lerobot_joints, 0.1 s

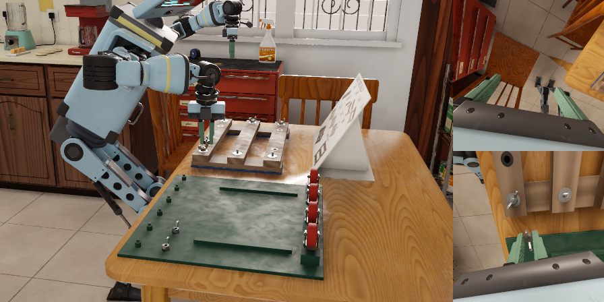R joints 93 100 -63 124 93 -86 -62, 345 -485 869, 0 -1 -100, 100 -7 0, 17. L joints 140 69 -84 109 104 -109 43, 448 377 1019, 0 0 -100, 0 -100 0, 110. Torso joints 337. Base. Camera 367 -1925 1338, 3 94 -33, 100 -2 2
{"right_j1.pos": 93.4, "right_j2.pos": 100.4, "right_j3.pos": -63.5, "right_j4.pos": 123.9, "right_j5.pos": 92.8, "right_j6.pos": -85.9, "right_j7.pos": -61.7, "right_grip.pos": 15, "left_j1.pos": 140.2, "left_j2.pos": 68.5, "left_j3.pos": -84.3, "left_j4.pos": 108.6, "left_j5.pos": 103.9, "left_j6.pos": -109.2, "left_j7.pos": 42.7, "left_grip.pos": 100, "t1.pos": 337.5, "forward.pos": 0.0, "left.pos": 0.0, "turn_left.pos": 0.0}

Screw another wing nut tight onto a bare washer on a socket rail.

{"right_j1.pos": 92.6, "right_j2.pos": 92.3, "right_j3.pos": -60.1, "right_j4.pos": 130.1, "right_j5.pos": 90.9, "right_j6.pos": -89.9, "right_j7.pos": -49.7, "right_grip.pos": 8, "left_j1.pos": 140.2, "left_j2.pos": 68.5, "left_j3.pos": -84.3, "left_j4.pos": 108.6, "left_j5.pos": 103.9, "left_j6.pos": -109.1, "left_j7.pos": 42.7, "left_grip.pos": 100, "t1.pos": 337.6, "forward.pos": 0.1, "left.pos": -0.1, "turn_left.pos": 0.0}
